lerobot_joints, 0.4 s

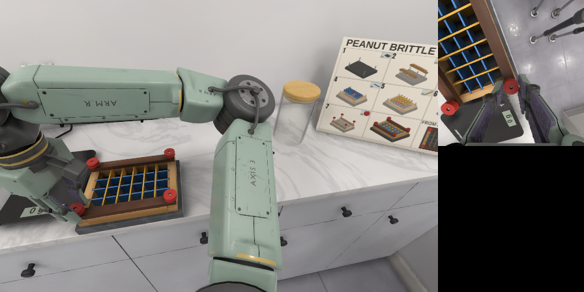R joints 2 105 -67 119 -65 102 -146, 411 331 84, 0 0 -100, -100 4 0, 26. Torso joints 614. Base. Head 9 43. Camera 238 12 450, 73 11 -68, 15 -99 0
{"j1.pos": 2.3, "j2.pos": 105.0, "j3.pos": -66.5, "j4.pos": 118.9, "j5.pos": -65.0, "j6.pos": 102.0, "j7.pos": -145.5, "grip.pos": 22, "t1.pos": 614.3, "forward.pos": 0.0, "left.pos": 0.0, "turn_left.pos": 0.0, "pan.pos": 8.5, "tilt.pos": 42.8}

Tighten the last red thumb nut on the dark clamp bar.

{"j1.pos": 2.5, "j2.pos": 105.4, "j3.pos": -66.7, "j4.pos": 118.9, "j5.pos": -64.9, "j6.pos": 101.6, "j7.pos": -143.2, "grip.pos": 0, "t1.pos": 614.4, "forward.pos": 0.0, "left.pos": 0.0, "turn_left.pos": 0.0, "pan.pos": 8.5, "tilt.pos": 42.8}
